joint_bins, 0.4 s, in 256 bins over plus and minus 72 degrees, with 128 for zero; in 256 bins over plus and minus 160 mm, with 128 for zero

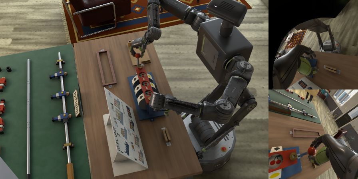R joints 117 50 -111 124 71 -97 117, 439 -251 1067, -1 0 -100, 69 -72 -1, 29, tips 15 25 124, 24 69 125, 6 68 124, -10 42 56, -22 42 51. L joints 100 43 -92 75 132 -109 -105, 447 233 1099, 1 -1 -100, 82 57 0, 35, tips 15 -22 124, 24 -72 125, 7 -72 125, -10 -40 66, -21 -39 59. Torso joints 456. Base. Camera 884 1036 2392, -19 -60 -77, -94 35 -4

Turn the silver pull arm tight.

136 101 109 95 174 117 193 38 130 129 128 128 128 128 128 128 128 127 129 128 128 128 128 128 128 128 128 128 128 128 93 128 128 128 128 128 128 128 128 128 128 128 128 128 128 128 128 128 128 128
